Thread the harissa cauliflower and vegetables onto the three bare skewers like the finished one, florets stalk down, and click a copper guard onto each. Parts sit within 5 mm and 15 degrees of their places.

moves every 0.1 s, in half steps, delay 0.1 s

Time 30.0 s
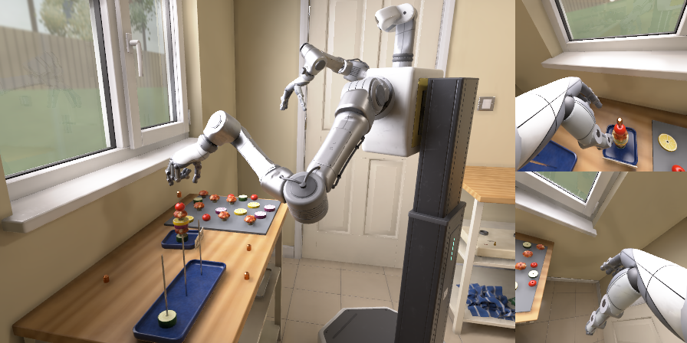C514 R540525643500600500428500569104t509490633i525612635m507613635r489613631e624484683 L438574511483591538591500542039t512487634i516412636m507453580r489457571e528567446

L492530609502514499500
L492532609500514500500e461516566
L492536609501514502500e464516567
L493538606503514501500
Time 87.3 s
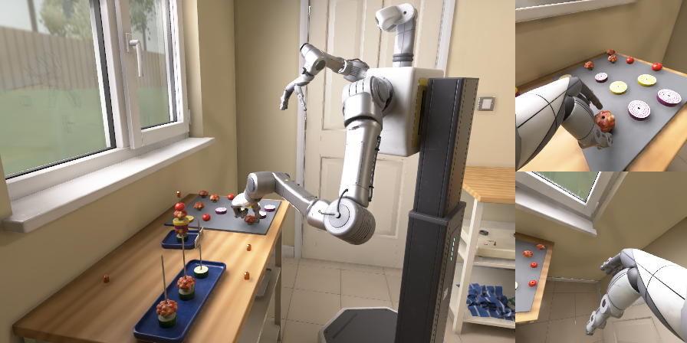C514 R541525643500600500427500569104t509490633i525612635m507613635r489613631e624484683 L491622548521591536586500449035t513485634i517416636m507453580r489456571e558584449

Lt500498500i499506500
Lt501497500i500506500
Lt500497500i500506500
Lt500496500i500507499
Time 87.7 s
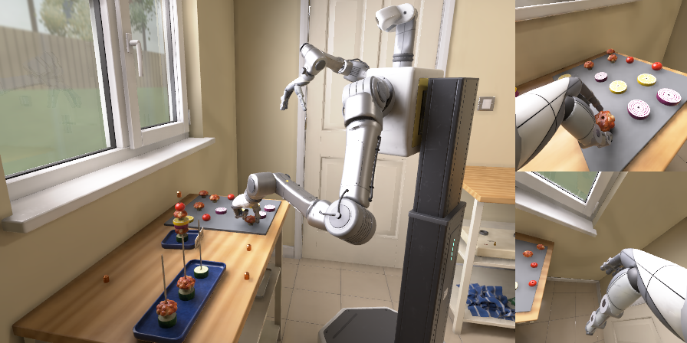C514 R541525643500600500427500569104t509490633i525612635m507613635r489613631e624484683 L491623548521591536586500449029t513483634i516423636m507453580r489456571e559585449

Lt500498500i500503499
L503496501t500494499i501507498m500500499r500500499
L502486499t501489499i502510498m500500496r500500497
L501470497t501488499i502511498
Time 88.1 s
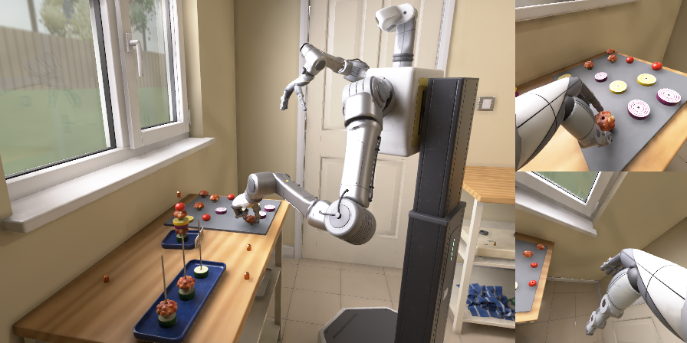C514 R541525643500600500427500569104t509490633i525612635m507613635r489613631e624484683 L491622548521591536586500449028t513483634i516425635m507453579r489456571e559585449

L499446487500496500500t500487499i501511498m500500497r500500497
L496428471500490500500t501488498i501512497m500500497r500500497
L491426441500480500500t501488498m500500497r500500497
L485436413500474500500t500488498m500500497r500500497
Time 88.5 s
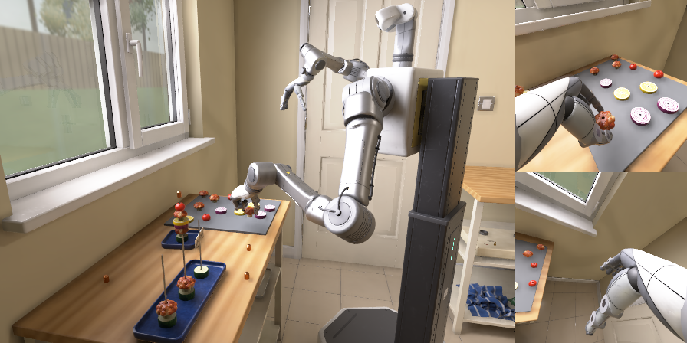C514 R540525643500600500427500569104t509490633i525612635m507613635r489613631e624484683 L490611544519591537588500453026t513481634i516426635m507453575r489456567e557582446

L482450396500470500500t500488499i501511498m500500497r500499497
L480456393500470500500t500488499m500500497r500499497
L480460393500470500500t500488498m500500497r500499497
L480460393500468500500t501489498m500500497
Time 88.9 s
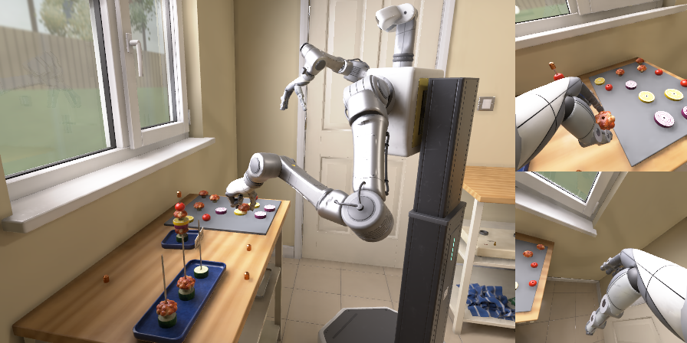C514 R541525643500600500427500569104t509490633i525612635m507613635r489613631e624484683 L485601524512590541596500473026t513481634i516426635m507452571r489455563e565575436

L480460391500466500500t501489498m500499497r500499498
L481460390498466501500t501489498i502512497
L481460390498468501500t501489498r500499499
L480462393498468501500t500489498
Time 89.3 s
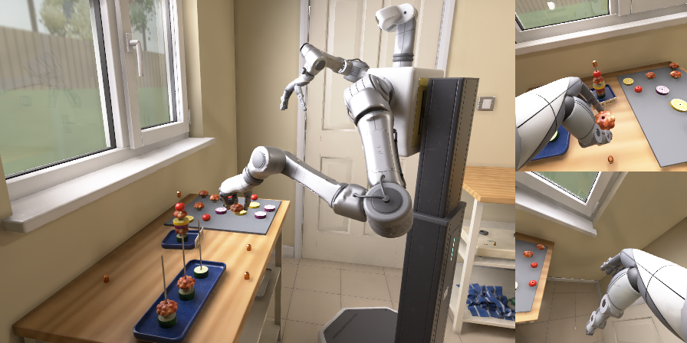C514 R541525643500600500427500569104t509490633i525612635m507613635r489613631e624484683 L480593501502591542600500495026t513481634i516426635m507452568r489454561e574569429

L480462393500468500500t500488498
L480460391500466500500t501488499
L480460393500466500500t501488499i501511498
L481460394498468501500t501488499
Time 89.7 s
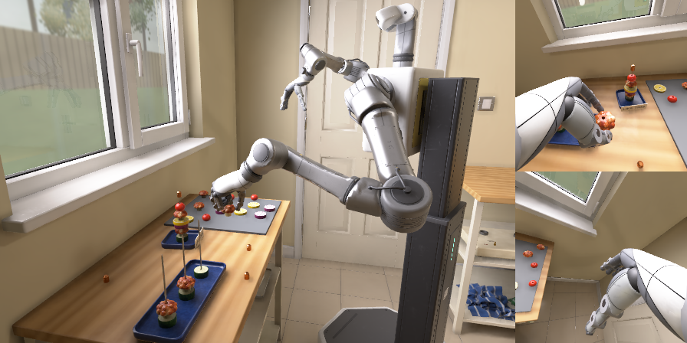C514 R540525643500600500427500569104t509490633i525612635m507613635r489613631e624484683 L475585479492590542598500518026t513481634i517426635m507452568r489454560e581563424

L482462401498470501500t501488498
L484466411498472501500t500488498
L488476435498478501500t500488498
L495484459498486501500t500489498
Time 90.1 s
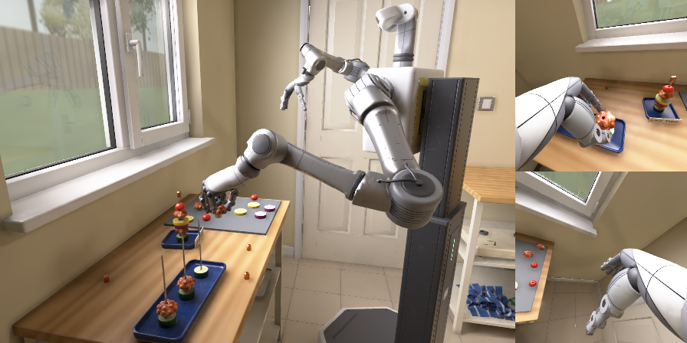C514 R541525643500600500427500569104t509490633i525612635m507613635r489613631e624484683 L470578460484590540593500538026t513481634i516426636m507452568r489454560e583559422

L500492480t500489498
Lt500489498
Lt500489498
L503498501t500488498
Lt500488498
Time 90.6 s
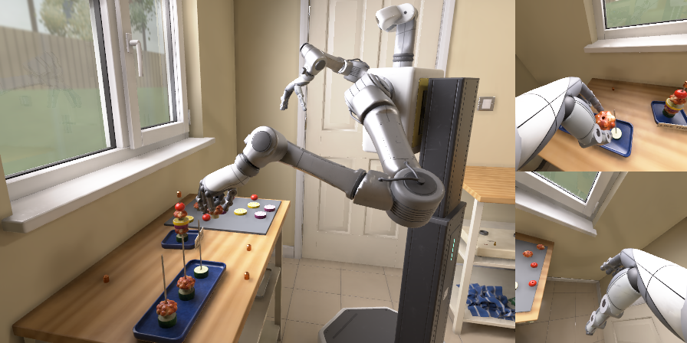C514 R541525643500600500428500569104t509490633i525612635m507613635r489613631e624484683 L469577456482591538591500541026t513481634i516426636m507452568r489454560e583558421

Lt500489498
Lt500489498
Lt500489498
L501498502t500488498
L493498503t500488499
L482498508t500489499
L466498513t500489498
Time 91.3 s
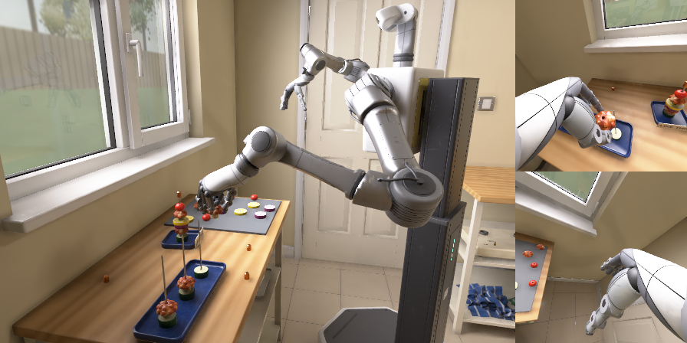C514 R541525643500600500427500569104t509490633i525612635m507613635r489613631e624484683 L469577457482591538591500541026t513481634i516426636m507452568r489454560e582558421

L455500518t500488498
L455502516t500488498
L463502515t500488498
L480504509t500488498
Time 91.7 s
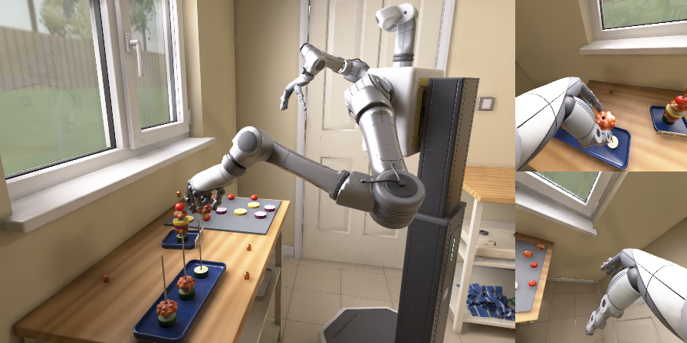C514 R540525643500600500427500569104t509490633i525612635m507613635r489613631e624484683 L460578460483591538591500541026t513481634i516426636m507452568r489454560e573560422

L495508502t500488498
L503512501t500489498
L504518500t500489498
L503536501t500489498
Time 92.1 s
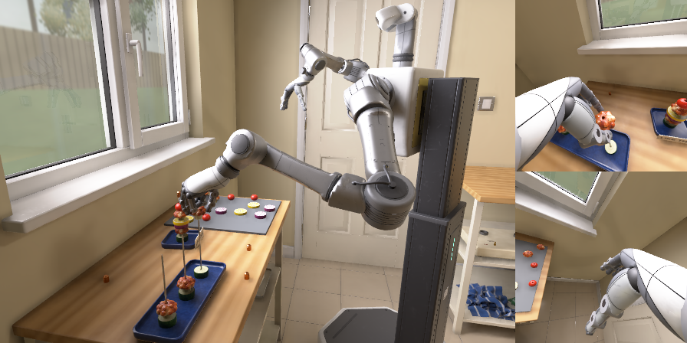C514 R541525643500600500427500569104t509490633i525612635m507613635r489613631e624484683 L457580461483591538591500541026t513481634i516426636m507452568r489454560e570561424

L502556499t500488499
L502578499t500488499
L504592500t500488499
L504604500t500488498
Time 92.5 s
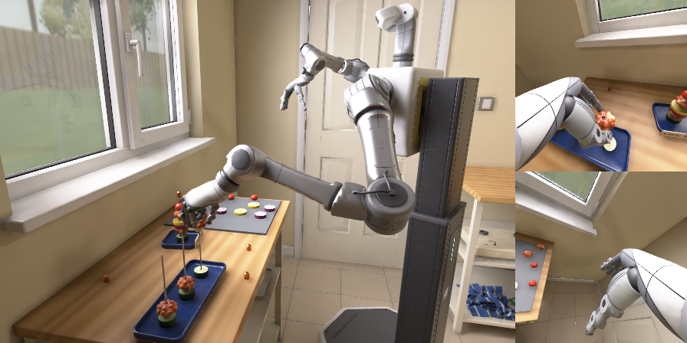C514 R540525643500600500427500569104t509490633i525612635m507613635r489613631e624484683 L457591461483591538591500541026t513481634i516426636m507452568r489454560e573566427

L504608500t500488498e516542536
L503588501t500488498
L502558499t500489498
L502534499t500489498
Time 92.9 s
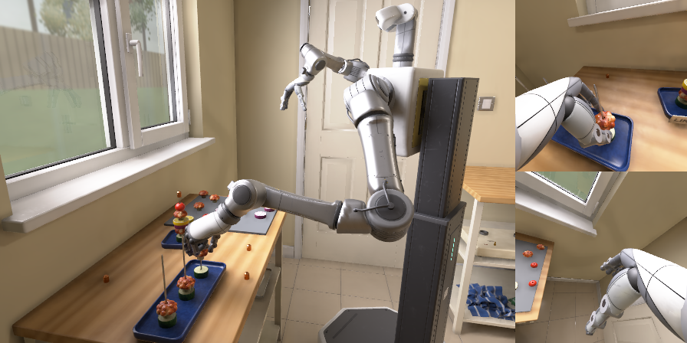C514 R540525643500600500427500569104t509490633i525612635m507613635r489613631e624484683 L457612461483591538591500541026t513481634i516426636m507452568r489454560e577575434

L504522500t500488498
L503514501t500488498
L502508499t500488498
Lt500488498
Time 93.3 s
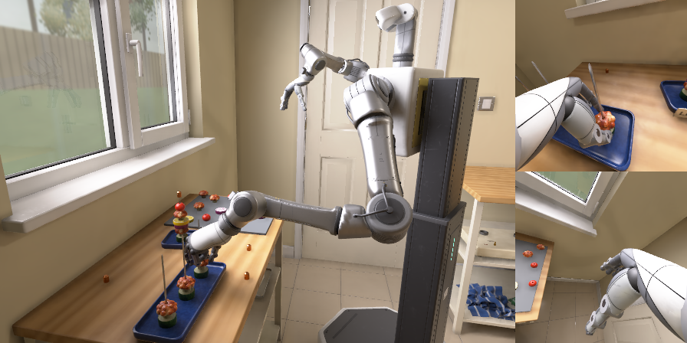C514 R541525643500600500427500569104t509490633i525612635m507613635r489613631e624484683 L457618461482591538591500541026t513481634i516426636m507452568r489454560e577577436

Lt500489498
Lt500489498
Lt500489498
L503498501t500491499i501509498
L503500501t500497500i500503500
Lt500501500i500499500
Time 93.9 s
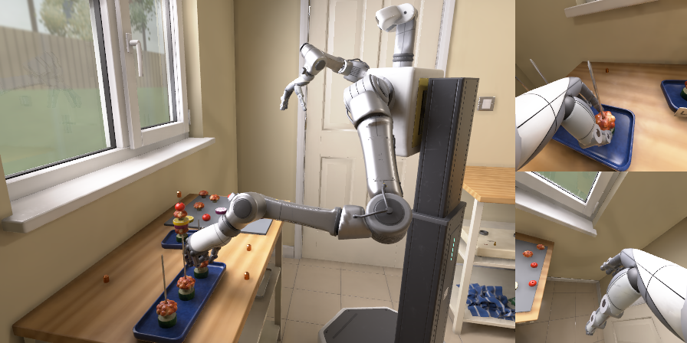C514 R541525643500600500427500569104t509490633i525612635m507613635r489613631e624484683 L457619461482591538591500541026t513481634i516426636m507452568r489454560e577577437

hold
L502492499t500501500i500499500
L502482499
L502468499t499503500i500497500
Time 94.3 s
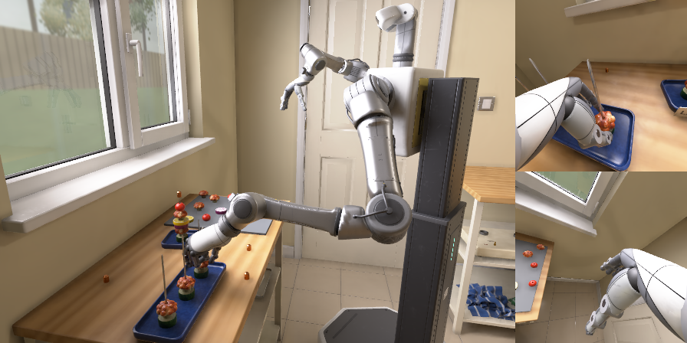C514 R541525643500600500427500569104t509490633i525612635m507613635r489613631e624484683 L457619461482591538591500541029t513483634i516424636m507452568r489454560e577577437

L504442498t499506500i500492500m500501504r500501503
L503416501t499508500i500488499m500501506r500502506
L503398501t499508500i500488499m500500507r500503507
L503390501t499505500m500500507r500502507
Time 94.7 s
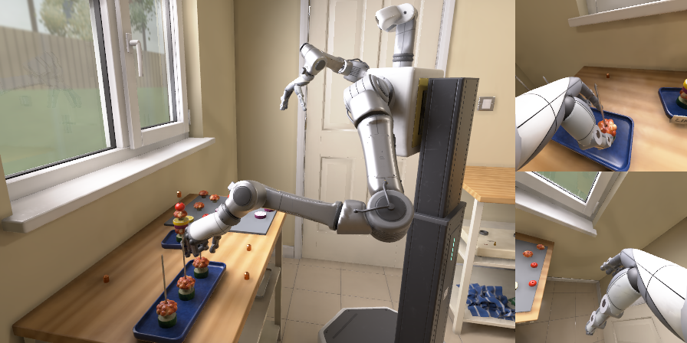C514 R540525643500600500427500569104t509490633i525612635m507613635r489613631e624484683 L457608461482591538591501541038t512488634i516416636m507453571r489455563e576574433

L505388506502502499500t500501500m499500506
L510398517502506499500t500499500m499501505r500500503
L519434542500518500500t500497500
L528472568500530500500m500500501
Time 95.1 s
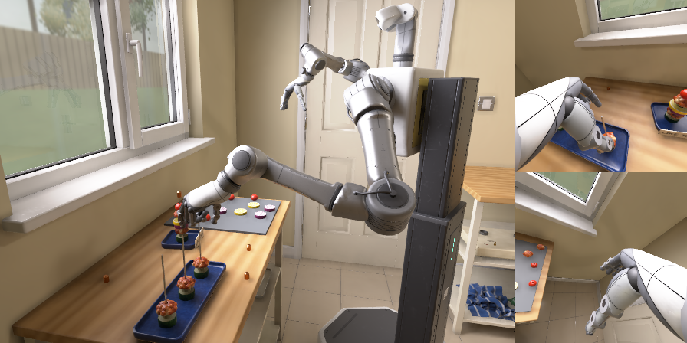C514 R540525643500600500427500569104t509490633i525612635m507613635r489613631e624484683 L458587462483591539592500540045t512492634i516409635m506453579r489457570e572565426

L537502588500536500500r500500501e498486490
L542516598500536500500
L543524601502538499500
L542526604502538499500
